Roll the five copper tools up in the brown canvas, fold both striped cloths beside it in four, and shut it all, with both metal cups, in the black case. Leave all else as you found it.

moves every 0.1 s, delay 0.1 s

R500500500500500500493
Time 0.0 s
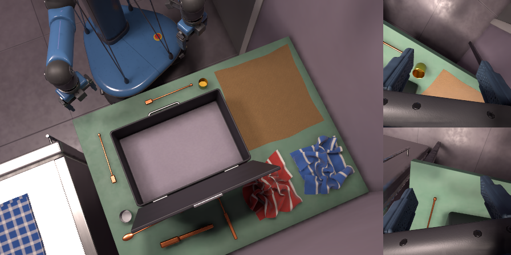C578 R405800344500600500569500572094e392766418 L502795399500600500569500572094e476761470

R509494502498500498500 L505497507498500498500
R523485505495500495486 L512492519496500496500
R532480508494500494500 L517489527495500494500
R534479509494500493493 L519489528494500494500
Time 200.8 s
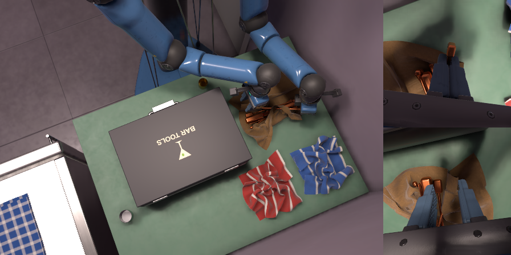C578 R551814341485598490462504592036e485771371 L608820337520598494488496401005e555780408

hold
R499508502
R499516504
R499518505
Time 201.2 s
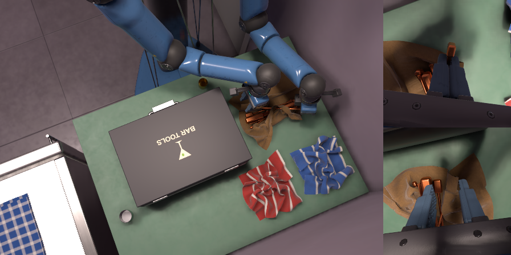C578 R551817342485598490462504592036e484772372 L608820337520598494488496401005e555780408

R499518505
R499518505
R499517504
R499513502
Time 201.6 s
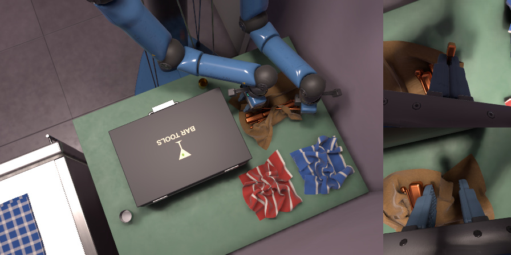C578 R551825344485598490462504592036e483772373 L608820337520598494488496401005e555780408

R499509501
R499508500
R499508500
R499508500
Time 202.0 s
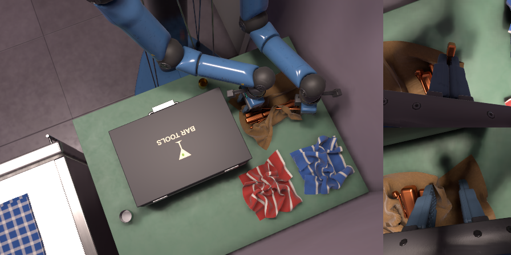C578 R551830344485598490462504592036e483773373 L608820337520598494488496401005e555780408

R499507499500500500494
R500504498
R501501498500500500489
R501500498
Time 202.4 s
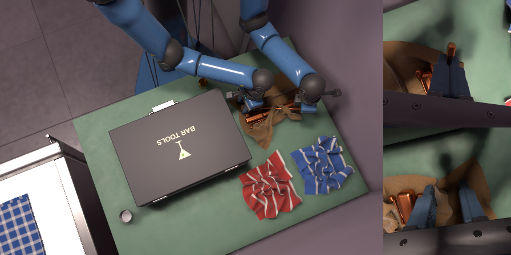C578 R550832344485598490462504592028e483773373 L608820337520598494488496401005e555780408

R501499498500500500494
R501499497
R501500497500500500494
R501500497
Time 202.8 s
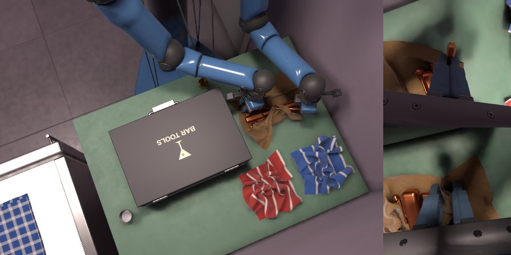C578 R551832342485598490462504592013e483772372 L608820337520598494488496401005e555780408

R501499497500500500494
R502499496500500500494
R502499496
R501500497
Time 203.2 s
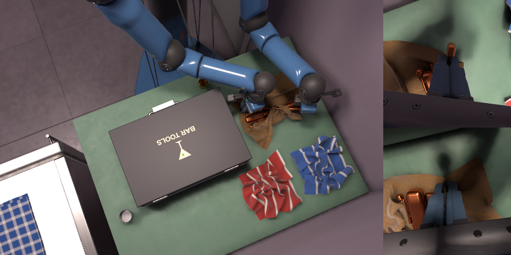C578 R552832341485598490462503592007e485771371 L608820337520598494488496401005e555780408

R500500499
hold
hold
hold
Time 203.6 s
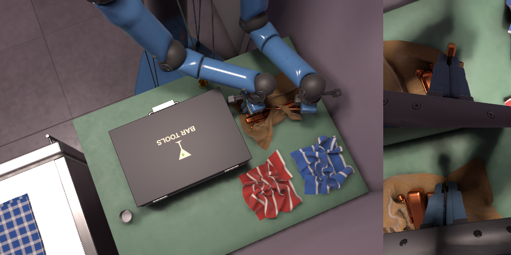C578 R552832340485598490462503592007e485771371 L608820337520598494488496401005e555780408

hold
R497500500500500501500
R495499501499500502500
R494499501
R494499501499500502500
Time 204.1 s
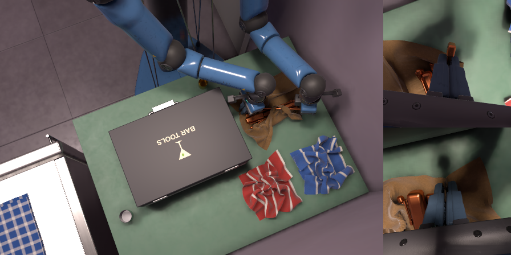C578 R551832340484598489462504592007e484772372 L608820337520598494488496401005e555780408

R494499501
R495498501499500502500
R494499501499500503500
R494499501
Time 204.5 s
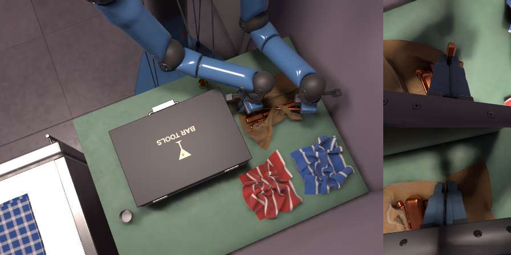C578 R548831341481597488462504592007e483772372 L608820337520598494489496401005e555780408

R493499501499500502500
R493499501499500503500
R494499502
R495499501499500502500
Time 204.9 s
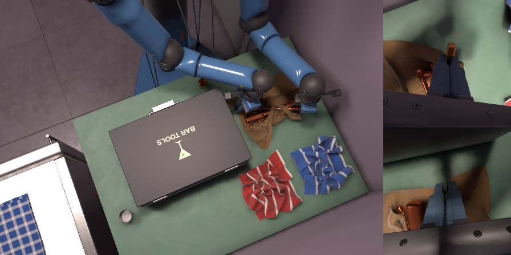C578 R545831341477597487462504592007e482773373 L608820337520598494488496401005e555780408

hold
hold
R499500501
hold
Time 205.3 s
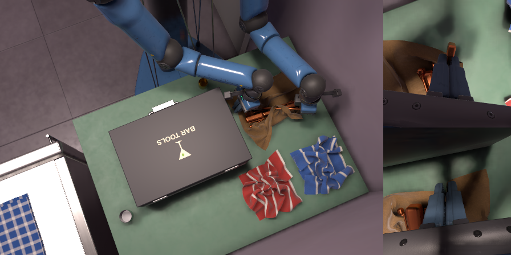C578 R544831342476596486462504592007e482773373 L608820337520598494488496401005e555780408

R499500500500500500505
hold
R499500500500500500509
hold
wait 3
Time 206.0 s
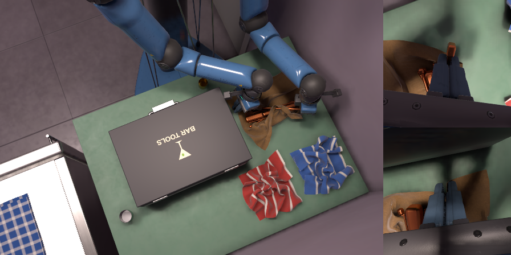C578 R544831341476596486462504592008e482773373 L608820337520598494488496401005e555780408

hold
R501497500501501500500
R505488500501503498500
R509479500502504495500
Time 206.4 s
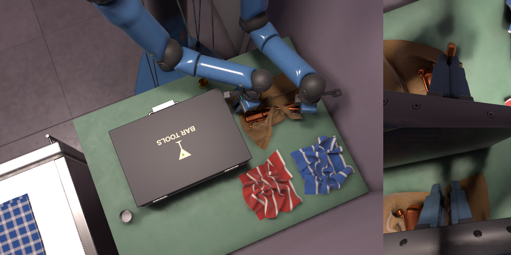C578 R544830342476596487463503593016e482773373 L608820337520598494488496401005e555780408

R509475500502505494500
R510475500502506493500
R517482500503506490500
R524490499503507487500
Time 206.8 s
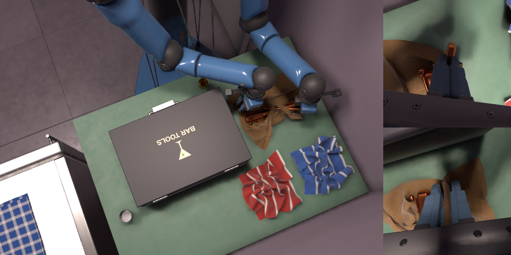C578 R549820341486599492471504596016e483772372 L608820337520598494488496401005e555780408

R526493499502508486500 L499501500500500502500
R526493499502508486500 L498502500500500504500
R526493499503508486500 L497503500501500505500
R526492499503508486500 L497503500501500506500
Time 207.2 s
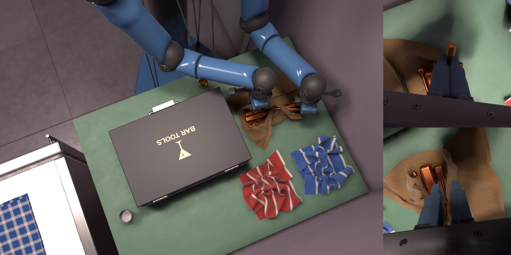C578 R561816341506600496484505599016e483772370 L607821337517598494488496401005e556779407

R526492498502508486500 L497502501500500505500
R526493498502507486500 L497502501500500505500
R523497499501506486500 L497502501501500506500
R520502500500505486500 L497502500501501506500
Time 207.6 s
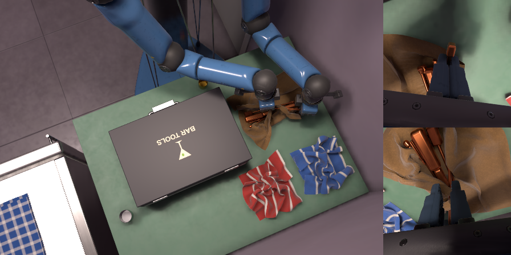C578 R573813340527596497496504600016e483772370 L606823338509599495489496401005e557779406

R519503500500504485500 L498502500501501505500
R518503500499504485497 L497502501501500505500
R518503500499505486497 L497502501500500505500
R518503500499505486500 L497502500500500505500
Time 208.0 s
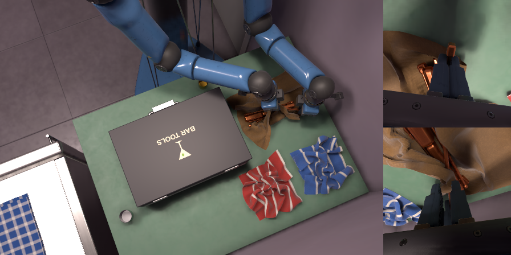C578 R581815340547588494504504600016e479774372 L605824338502600496489496401005e559779404

R518503500500504486500 L498501500501500504500
R517503500500504486500
R510501500499503491500 L500499500
hold
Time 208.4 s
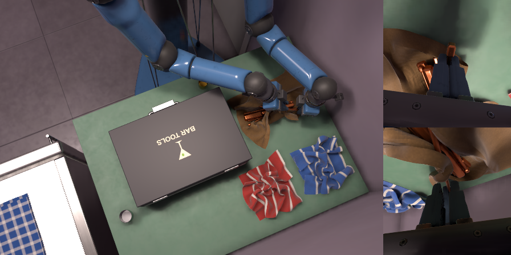C578 R589816340563577490512503599013e477775373 L604824338498600497489497401005e560778404

hold
R500500500
hold
hold
R503500500
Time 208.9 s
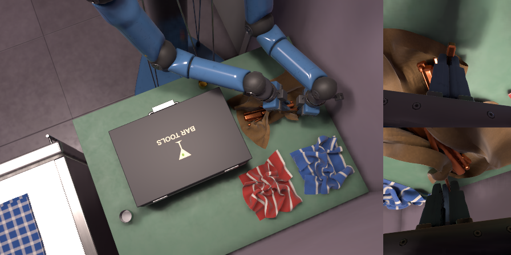C578 R589816340564577490512504599013e477775373 L604824338498600497489497401005e560778404

R507501499
R509502498
R508502498
R506504499
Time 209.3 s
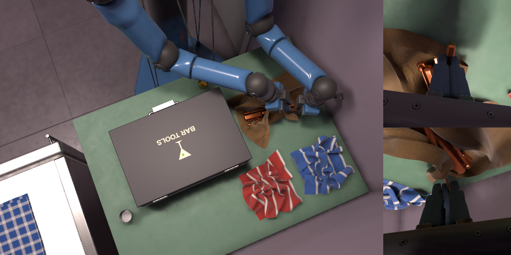C578 R592817339564576490512504599013e480774372 L604824338498600497489497401005e560778404

R503507500
R502508500
R502507500
R502508500
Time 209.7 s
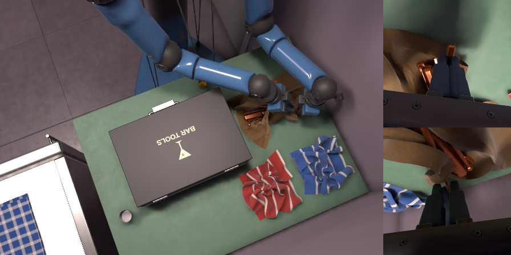C578 R594820339563577490512504599013e481773372 L604824338498600497489497401005e560778404

R502508500
R501508500
R501507500
R500505500
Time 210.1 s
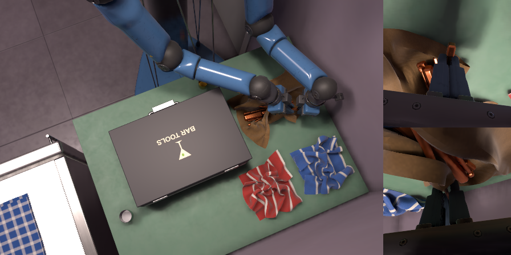C578 R595824339563577490512504599013e482773371 L604824338498600497489497401005e560778404

hold
hold
R500500500500500500497
hold
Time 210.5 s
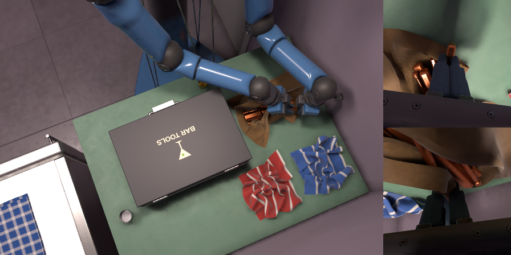C578 R595824339563577490512504599013e482773371 L604824338498600497489497401005e560778404

R500500500500500500496
hold
hold
hold
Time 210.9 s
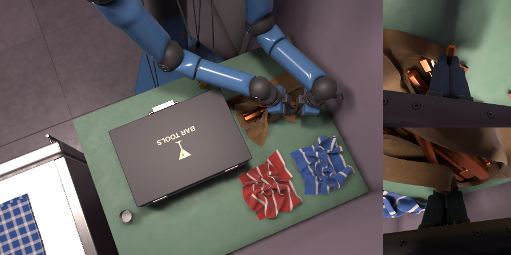C578 R595824339564577489512504599009e482773371 L604825338498600497488497401005e560778404

hold
R495501501501500502500
R491501502501500505500
R488502502501500507500
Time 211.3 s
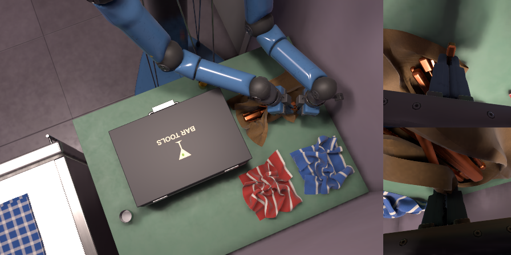C578 R594824339562578490512503599009e482773371 L604825338497600497488497401005e560778404

R488502502501500506500
R488502502501500506500
R487502502501500507500
R487502502501500508500
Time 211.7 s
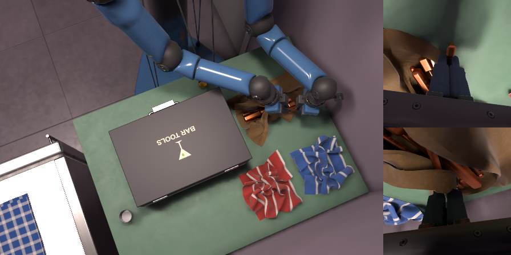C578 R589825339554583491511503599009e481773371 L604824338497600497488497401005e560778404

R487502502501500509500
R488502502501501509500
R487502502501501509500
R487501502501500510500
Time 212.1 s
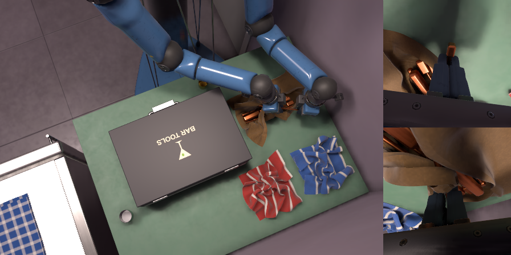C578 R584826340543590492512503599009e483772371 L604824338497600497488497401005e560778404

R487501502501500510500
R487501502501500509500
R488501501501501509500
R492501501
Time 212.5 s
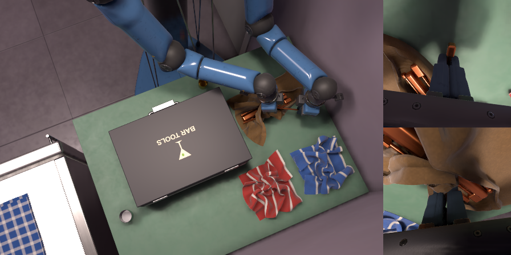C578 R578826341530595493511503599008e485771371 L604824338497600497488497401005e560778404

R497500501500500502500
hold
hold
hold
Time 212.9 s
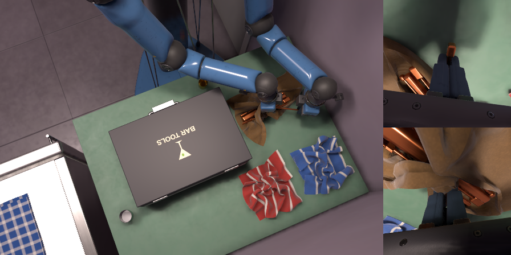C578 R577826341527596493512504599008e485771371 L604824338498600497488497401005e560778404

R500500500500502499500 L501499498499501500500
R500500500500504497500 L502499496499503500500
R500500500500504496500 L502498495500504500500
R500500500499504497500 L502498494500504500500
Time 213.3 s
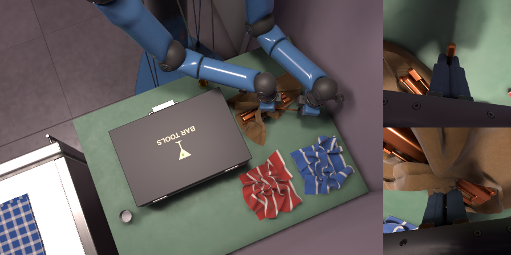C578 R577826341530595492516503599008e484772371 L605824336498600496484496401005e560778403

R500500500499505497500 L502498494500504500500
R500500500500505497500 L502498494500504500500
R499500501500504497500 L502498494500504499500
R499500501499505497500 L502498494499505499500
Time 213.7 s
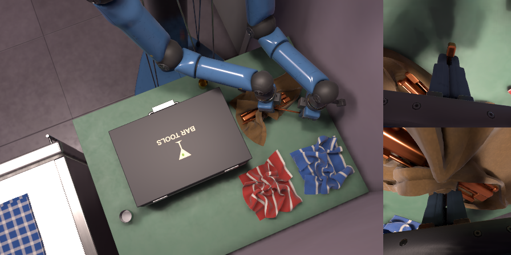C578 R577826340534593489523503597008e481773372 L606824334499600497477497403005e561777401

R500500501499505497500 L502497493499505500500
R500500500499505497500 L502497494500504500500
R500500500499505498500 L502498494500504500500
R500500500500505498500 L502498493500505499500
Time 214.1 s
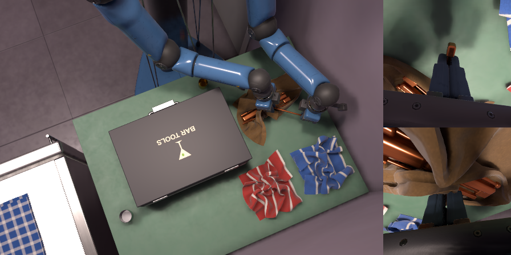C578 R577826340537592484531504595008e480774374 L607823331500600496469496405005e562776399

R499500500500505498500 L502497492500505499500
R499500500499506498500 L502497493499504500500
R499500501499506498500 L502497493499504500500
R500500501499505498500 L502496492499505499500
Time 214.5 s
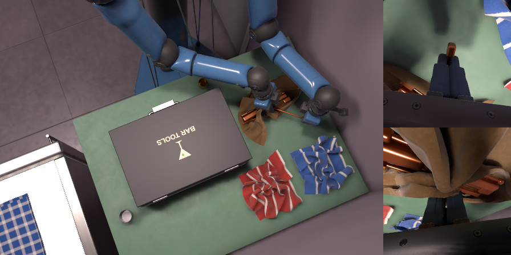C578 R577826340538590480539503592008e478775375 L607822328501600495461496408005e563776397

R499501501499505499500 L502496492499505499500
R499501501500505499500 L503497492500504500500
R499501500500504499500 L503497492500503500500
R498501501500503499500 L504496492499503499500
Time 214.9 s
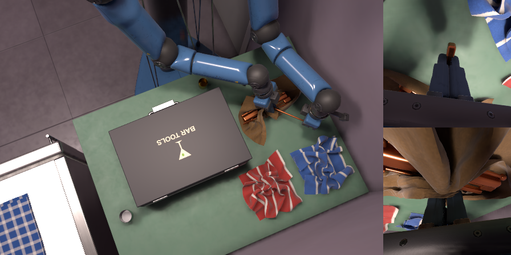C578 R578826340539589477546503589009e478775375 L608822325502600495454497411005e564775394

R497501502500503499500 L506495493499503498500
R496502503500503500500 L507494492498502498500
R495503503500503500500 L507494491498502498500
R495503503500502500500 L508495491498502498500
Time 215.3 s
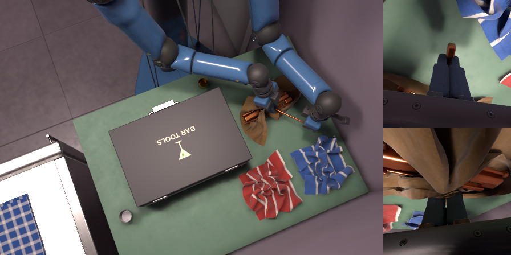C578 R579825339540588474550503587009e478775376 L608821323503600495450497413005e565774393

R494503504500501501500 L508496493498501498500
hold
hold
hold
hold
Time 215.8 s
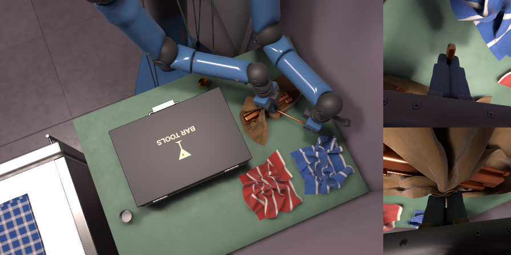C578 R579825339540587473551503586008e478775376 L609821322503600494449496414005e565774392

hold
hold
R493503504501500502505
hold
R493503504501500502504
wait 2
R494503504
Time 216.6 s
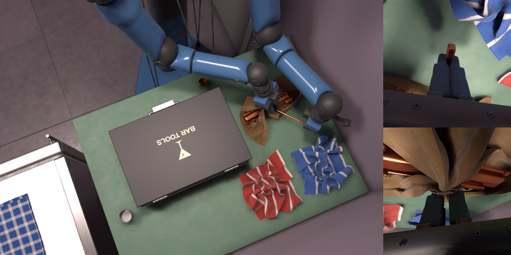C578 R578825339540587473552503586013e478775376 L609820322503600494449496414005e565774392

hold
hold
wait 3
L500497500
L496498502
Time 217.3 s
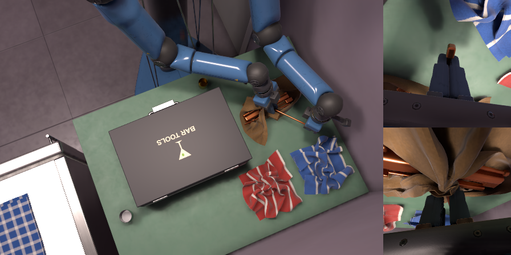C578 R578825339540588473551503586013e477775376 L609820322503600494449496414005e564774393

L492500505
L491501506
L494501504
hold
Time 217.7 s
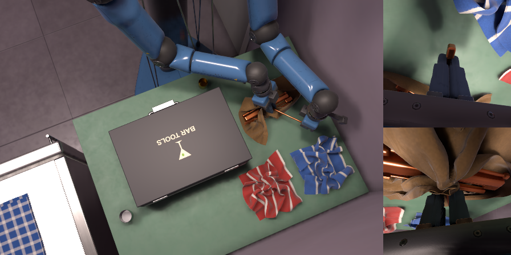C578 R577826340539588473551503586012e477775376 L606820324505600493449496414005e562775395

L499500500
hold
hold
R500500500
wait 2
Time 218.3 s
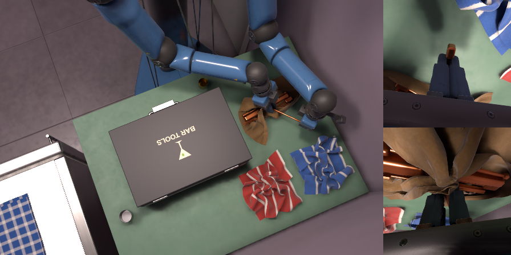C578 R577826340539588474551503586012e477775376 L605821324505600493449496414005e562775395

R500500500503499499500 L499500500499501501500
R500500501508498499500 L498499500496502502500
R500500501510499498500 L498499499495502502500
R500500501511499498500 L498499500495501502500
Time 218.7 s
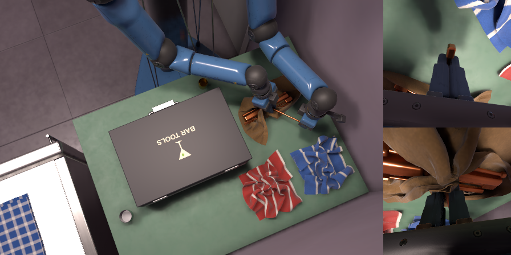C578 R577826340541590483550494587012e477775374 L605820323503599488448491415005e562776397

R500500501511498498500 L498499500495501503500
R500500502511498498500 L498499500494502503500
R500500502511498498500 L498498499494502503500
R500501502512497497500 L498498499494502503500
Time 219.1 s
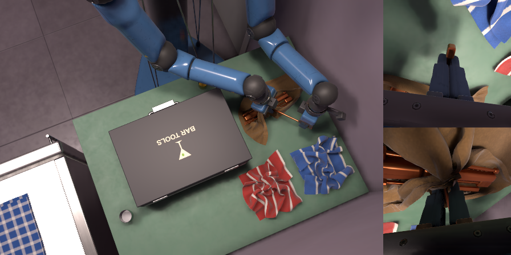C578 R577826341544590499547478586012e477775371 L604820323498598479446482418005e561777400

R501500501512496496500 L498498499494502502500
R500500501512496496500 L498498499494502502500
R500500501512496497500 L498498500494502503500
R500500502512496497500 L498498500493502503500
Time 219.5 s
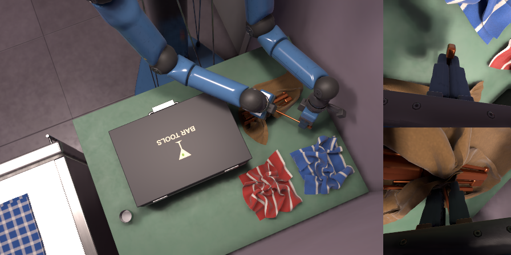C578 R577826341548586518540460582012e478774367 L603819323494595470444472422005e560778404

R500500502511496497500 L498498499494502502500
R500500501510496498500 L499498499495502502500
R500500501509496498500 L500499499495501502500
R500500501509496498500 L499499499496501503500
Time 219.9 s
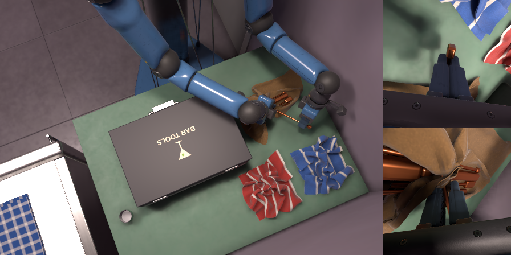C578 R577826342550580534533446577012e480772363 L603819322490592462443464426005e559779406

R500500502509495498500 L499499499496502502500
R500500501509495498500 L499499500495502502500
R500500501509496498500 L499499499495501502500
R500500502509496498500 L500499499495501502500
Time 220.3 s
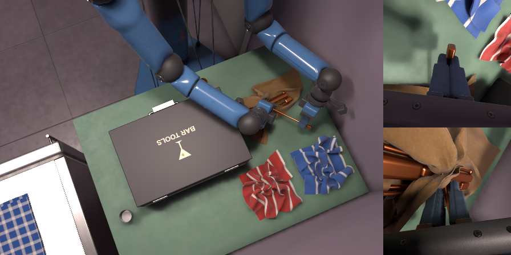C578 R578826342550572548526434571012e483769358 L602818322486589457442457431005e559779407

R500500502506497499500 L500499499
R500500501
L500500500499500500500
R499500501500500500503 L500500500
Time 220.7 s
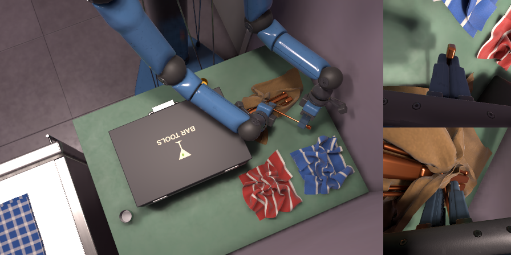C578 R578825342549569553523431568012e485767356 L602818322484588454442454432005e559779408

R500500501501500500503
R500501500501500500503
R500501500500500500503
R500500500500500500503
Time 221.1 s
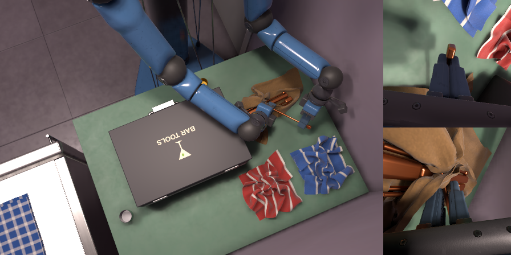C578 R578825343549568554523430568015e485767356 L602818322484587454442454432005e559779408

R500501501500500501495
R500501500500500501494
hold
L501499499
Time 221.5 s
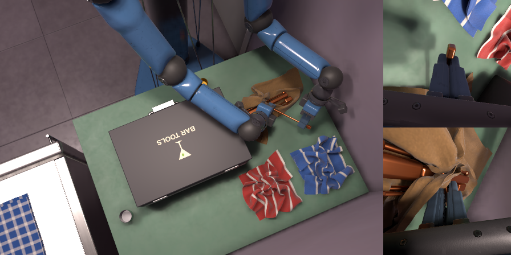C578 R577826343549569554523430568008e485767356 L602818322484587454442454433005e559779408

L502499498
L504499497
L505498497
L505498497
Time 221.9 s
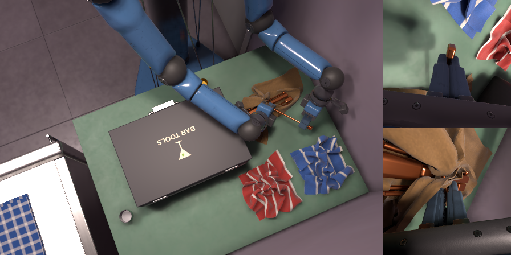C578 R578825342549569554523430568008e485767356 L604818321484587454442454433005e560779407

R499500501 L504499497
L505498497
R499500501500500500497 L506498496
L506497496
